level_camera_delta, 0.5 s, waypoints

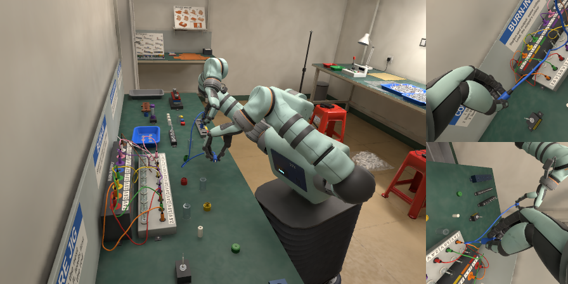R -14 393 950, -47 87 -18, 37 0 -93, 4, tips 13 30 105, 20 46 105, 5 49 105. L 26 396 700, -13 99 -10, 99 13 0, 7, tips 12 -29 104, 20 -49 105, 5 -49 105. Base. Camera 747, 2 45 89, 100 -5 0

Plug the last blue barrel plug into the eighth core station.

R405550507498512496496t500511496i499498499m500494497 L452502493506487534493t501484494i498509497m500508496
